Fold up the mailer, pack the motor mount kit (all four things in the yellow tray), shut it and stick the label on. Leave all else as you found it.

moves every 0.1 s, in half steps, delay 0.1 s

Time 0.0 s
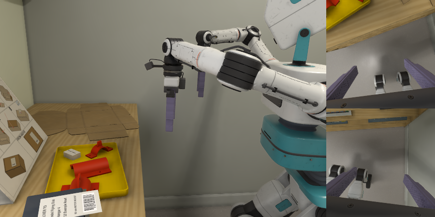C516 R548565552500600500508500600128e613493589 L510575462500600500508500600128e546517397

hold
R500494500 L500494500
R500480500e500482500 L500480500e500482500
R500464500e500464500 L500464500e500464500
R500454500e500456500 L500454500e500454500
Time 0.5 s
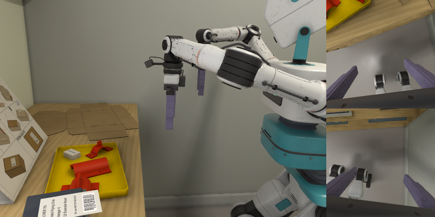C516 R548560552500600500508500600128e613489588 L510570462500600500508500600128e546513397

R500454500e500456500 L500454500e500456500
R500460500e500458500 L500460500e500458500
R500474500e498466500 L500476500e500470498
R500492500 L500492500
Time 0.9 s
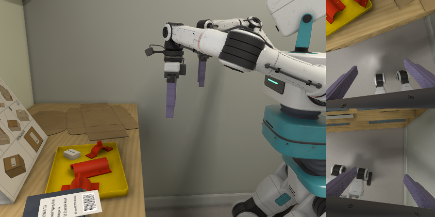C516 R548552552500600500508500600128e613480588 L510562462500600500508500600128e546504397

L500500500
hold
hold
hold
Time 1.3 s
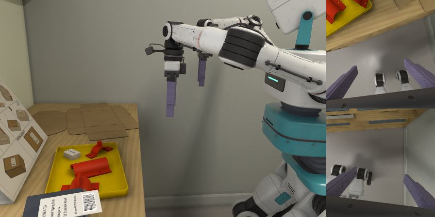C516 R548552552500600500508500600128e613480589 L510562462500600500508500600128e546504397

hold
R501498504500502500500
R500496510498506502500
R498494519495510503500
R497492527493512504500
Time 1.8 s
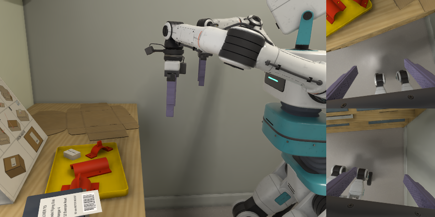C516 R548551553499600499511501599128e615482590 L510562462500600500508500600128e546504397

R499490535491516504500
R499490543489522506500e535522521
R500490549487524507500e539528523
R502494551485526505500e540538527
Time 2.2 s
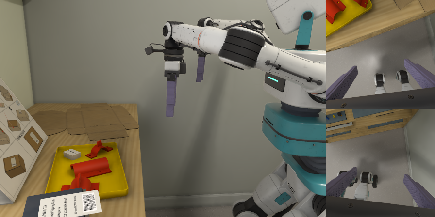C516 R547549561494599491525510596128e622487595 L510562462500600500508500600128e546504397

R504500552480528504500e539550531
R506506552478528504500e539560531
R506514550474528503500e535568530
R502522542472528502500e528576527
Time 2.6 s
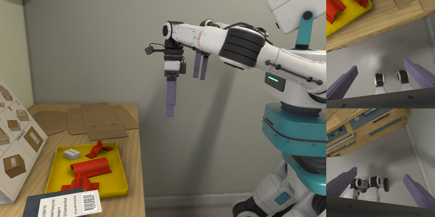C516 R548550573487597477543526586128e630501602 L510562462500600500508500600128e546504397

R500530533469526500500e521586524
R498540521467522499500e512594520
R489546506465518497500
R481550487464512495500e482596510
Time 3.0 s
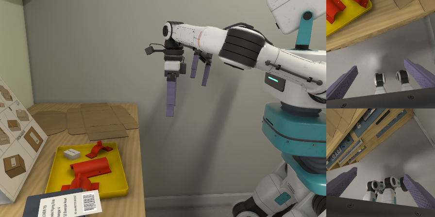C516 R548557579481588456558546568128e632521607 L510562462500600500508500600128e546504397

R475552468464506493500e464600501
R468552451465502491500e450594494
R457544431467496490500e432586485
R454538413471490488500e418580476
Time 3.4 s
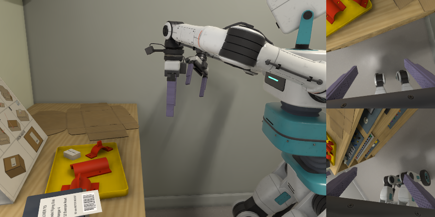C516 R542568571484574435563558551128e622542605 L510562462500600500508500600128e546504397

R451528400475484489500e406564468
R451518388481478487500e398548459
R453508377485474489500e392534450
R458498372492472489500e391516445
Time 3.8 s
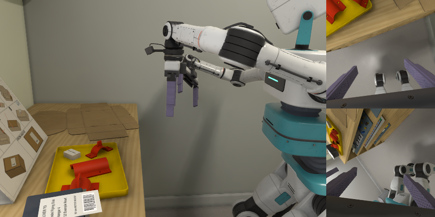C516 R531573548501562422562561549128e599553596 L510562462500600500508500600128e546504397

R463496377504474489500e394496440
R463502395518480490500e400480439
R456514425533490491500e413464442
R449526461548502494500e429454449
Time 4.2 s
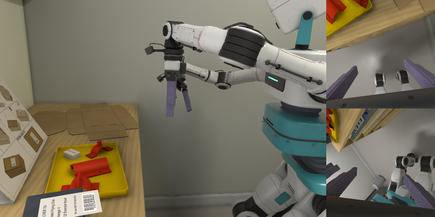C516 R523574523521567428557551564128e577549583 L510562462500600500508500600128e546504397

R444528493557512499500e442444457
R440520514560518504500e451438461
R436508527559520509500e460438461
R438496537556522513500e469438468
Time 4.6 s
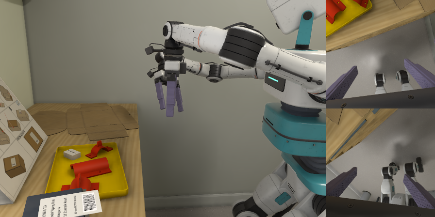C516 R510579522517590461564520574128e565536573 L510562462500600500508500600128e546504397

R442486544552524516500e473444469
R445476550548526517500e482448473 Le500500500
R451472551542526518500e487452478
R457470550536524517500e492458481
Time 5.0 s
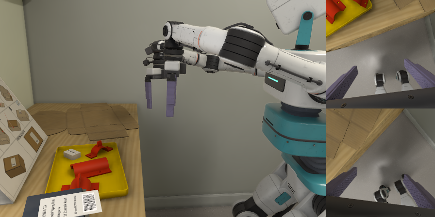C516 R497575532502600496576501565128e561525567 L510562462500600500508500600128e546504397

R466470544530522516500e495466487
R473472536523518514500e498472490
R480476531516514511500
R486484523512510508500
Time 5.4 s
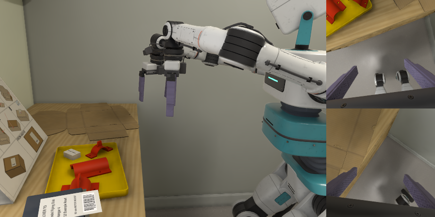C516 R490569541492598517585497552128e560518564 L510562462500600500508500600128e546504397

R492490512507506505500
R496496503
hold
hold
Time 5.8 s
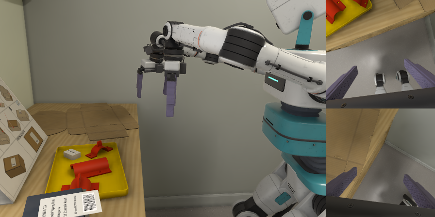C516 R489567543490597522587498549128e560517563 L510562462500600500508500600128e546504397

hold
B503500496
B511500483
B522499465
R499504506500500500500 L497502505 B532498449
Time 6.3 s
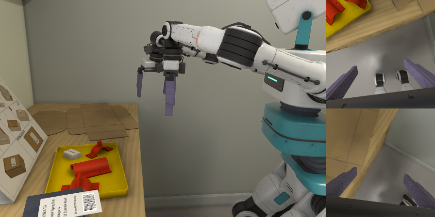C516 R489567548491597522589498546128e561517568 L507561466500600500512500599128e538504402

B539498440
B541498436
R500500500 B539498439
B533498448
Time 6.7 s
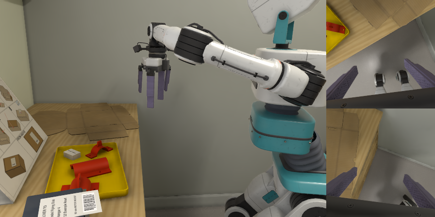C516 R489567577495597524596498529128e564518584 L492562493500600500529500596128e511504425

B524499463
R499498496 B512500481
L501498496 B507500501
B515500521
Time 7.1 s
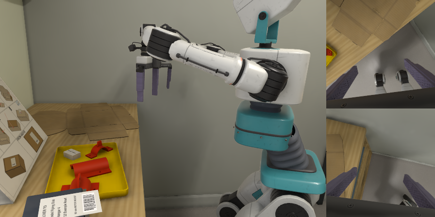C516 R491567592497597524598498520128e564518589 L486562508500600500538500592128e501504435

R498500498 B531501538
R491504498 L494504499 B544502552
R493504497 L495504497 B551503559
L499500496 B551503558
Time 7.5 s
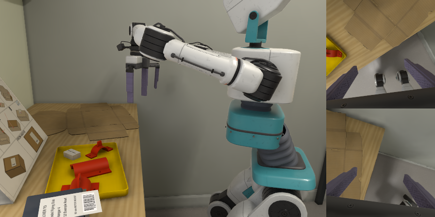C516 R464567581494597523595498532128e532518586 L469562497500600500526500596128e492504424

B544502550
B531501537
B515500519
hold
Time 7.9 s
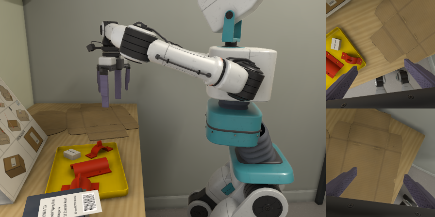C516 R434567565492597523589497545128e506517581 L451562483500600500513500599128e484504416

R505496505 L505498505
L501500504
hold
hold
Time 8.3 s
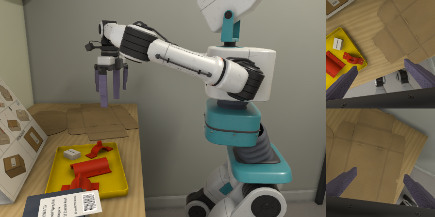C516 R435567566491597523590498545128e507517582 L452562483500600500513500599128e485504416

hold
R483534495498500500472
R465568491498500498500
R459582490498500498500
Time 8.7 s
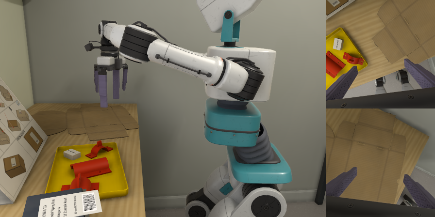C516 R432572565491597522589498545128e505521579 L452562483500600500513500599128e485504416

R461578489498500500500
R461578489498500500500
R463574489498500500500
R476546495
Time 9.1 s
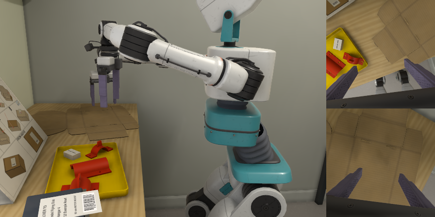C516 R424589563493598520590497544100e500528568 L452562483500600500513500599128e485504416

R492516500
R498500500
hold
R498502500 L500502500502498500460
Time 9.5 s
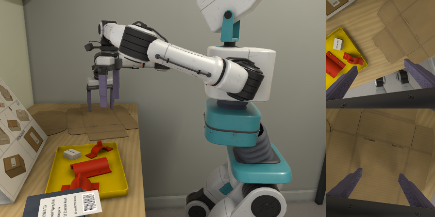C516 R422593562492598520590498544100e500529567 L452562483500600500513500599128e485504416

R500518500498500502500 L503504495507484494460
R500536500 L507506493513470491460
R500538500498500502500 L507508493514464491500
R500528498 L508508490516464489500
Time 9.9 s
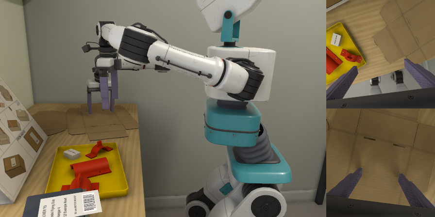C516 R422598562491598519590499544100e500532569 L452563482503600507498493600120e485506411

R500516500 L508510490516464489460
R502514500 L506510491516464489460
R514514497498502498500 L507510493516464489460
R528514496495506497500 L507510493516464489460
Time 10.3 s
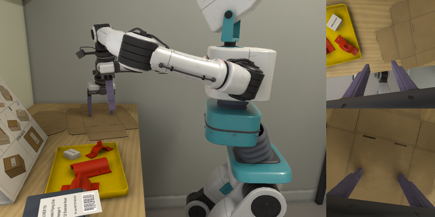C516 R422599562490598519590500544099e501532570 L454565480508598520470483594039e487511401

R543516491493510495500 L507508493514464491471
R551516490491510496500 L507508493514464491500
R557516489489512494500 L509510492516466489500
R561516490487514495500 L508508490516466489500e521514453
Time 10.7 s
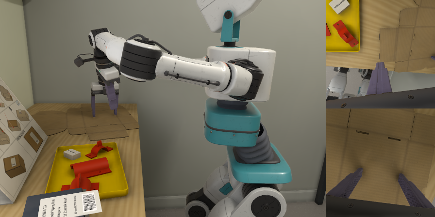C516 R429599560493599516592500539099e505533579 L456567478507594534444476579000e490515391

R565516487487514495500 L507508493516464489500e525510452
R569516486487512495500 L507508493516464489500
R569516486487512495500 L506510491516464489500
R569516486487512495500 L506508491516464491500
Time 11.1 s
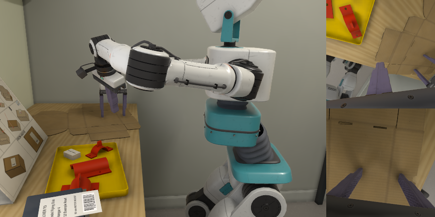C516 R442600558496600508595501532099e511535589 L457569476504588547423473558000e495518380

R568516484489512494500 L509508492514464491500
R566516485489510494500 L509508492514464489500
R562516485491508496500 L509510492516464489500
R559516488495508497500 L509508492516464491500
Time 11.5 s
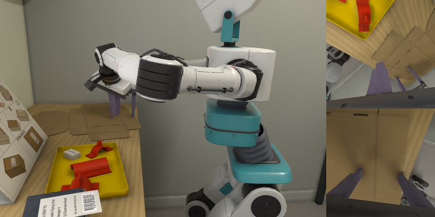C516 R453600556499600501597501525098e518536597 L459571474496582557409474531000e502521371

R551516488500506498500 L508508490516466491500
R539514492500504498500 L506508491514468489500
R527512494 L503506495509480492500
hold
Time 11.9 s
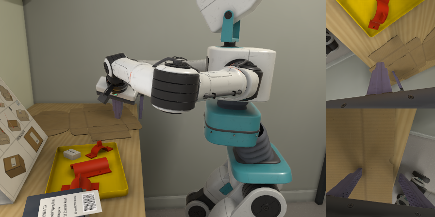C516 R461600554496600500598504520101e522537601 L461572472487576563402479505000e509523365

hold
L500500500500500500500
L500500500
R507504503501498494460 L494502501498498500500
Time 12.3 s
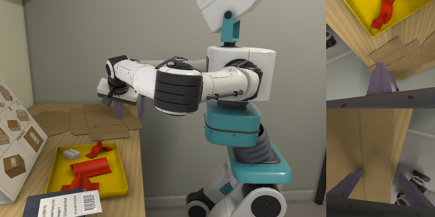C516 R462600554497600500598503520100e522537601 L461572473486576564402479504000e509523365

R492476510502500498460 L475512509486490501500
R469448520501504506460 L456522515476480501500e451466551
R434452538500512520500 L447524519472476502500e444462564
R409478553500516533460 L445524519470474502500
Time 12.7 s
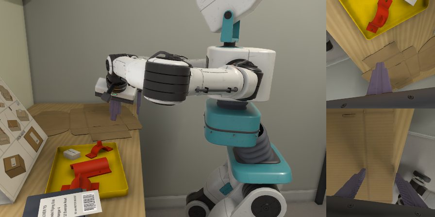C516 R455593558491600500598509516060e522534601 L453576475479584550402479495000e500518374

R398492559501518536460 L445526519470474502500
R396494560501518536460 L445526519470474502500
R396494560502518538500 L447526519470474502500
R396494560502518538500 L447524519470474502500
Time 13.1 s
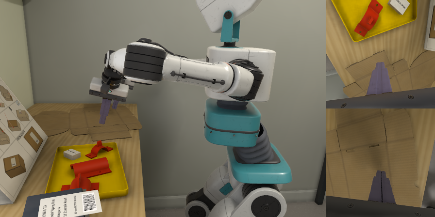C516 R432591571465594504594535504000e523535602 L441582480471593525405476481000e489513394

R396494562502518538500 L445526519470476502500
R396494560502518538500 L445526519470476502500
R395492558502518538500 L447526519470474504500
R395492558502518538500 L451524518472476504500
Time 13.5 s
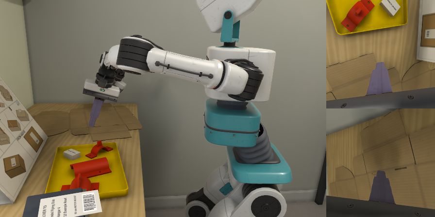C516 R410590584442581511581558492000e520539599 L429587484468595497410469470000e483512419

R395494558502518538500 L469516510482486502500
R399496555503516536500
R412504538503512526500
R425516521501506514500 L500500500
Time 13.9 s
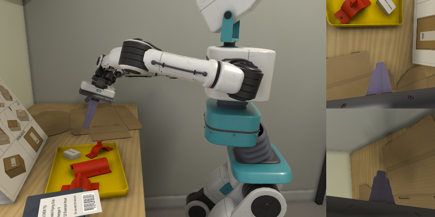C516 R389590595427566519564575484000e513542590 L425589485468594487412466467000e482513428

R443518511502504508500
R473508506
R492500500
hold
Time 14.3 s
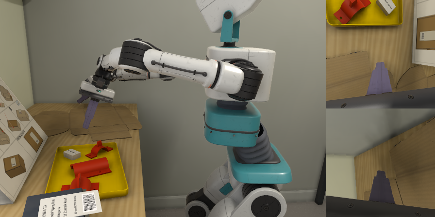C516 R382592597425563521561578484000e507543580 L425589485468594488412466467000e482513428

hold
R502522498 L502534500
R504542499 L502562500
R504542499 L502560500
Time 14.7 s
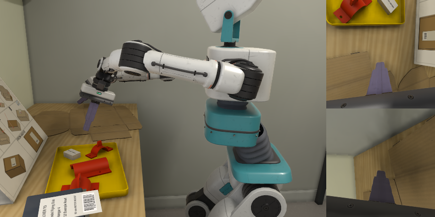C516 R382596597425563521561578484000e507545579 L425596485468594487412466467000e482517429

R506526499 L504536501
R520512498498498498500 L513516502500502502500
R538510498496498493500 L521510502500504500500
R556510503497496486500 L528510498499508496500
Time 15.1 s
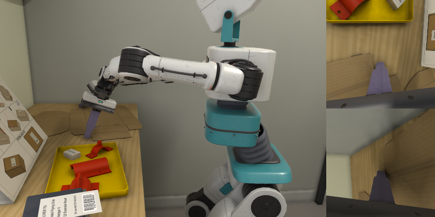C516 R385599596425564519561577484000e510546585 L426600485466593488412464468000e481518428

R566510505496494482500 L532510496501510496500
R575512507496494480500 L533510491501512496500
R579512506496494478500 L533510489499512496500
R581512508495492476500 L534510489497512496500e502490479
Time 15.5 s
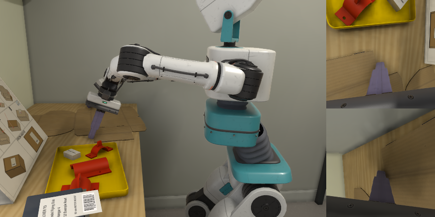C516 R399599597432572515570570485000e519545597 L431600484465593492410464475000e481517422

R583514506495492475500 L536510489497510496500e503488477
R585514505497492474500 L538510488499510494500
R584514503497490474500 L540510488499510494500
R580514502497490476500 L541510490497510495500
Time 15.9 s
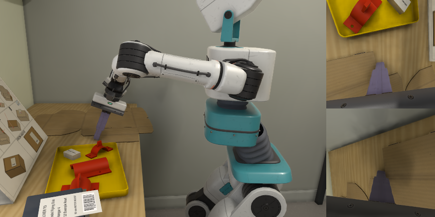C516 R415599598442581508580558489000e528542605 L438600483464593495408464482000e482514417

R576514501498490478500 L541510490497508495500
R565514499498490480500 L539510490499506496500
R557516499498492480500 L535510491499504496500
R544516497499494484500 L529510492497504495500
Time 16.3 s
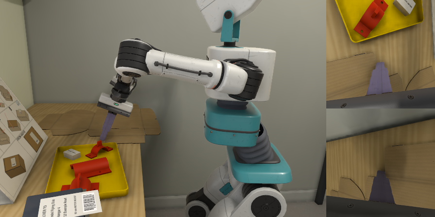C516 R427599598451587503587549494000e533540609 L444600481464593497408464487000e483513414

R532514498500496488500 L523510493
R522516500
R513510502 L511504496
R501484506 L501478496
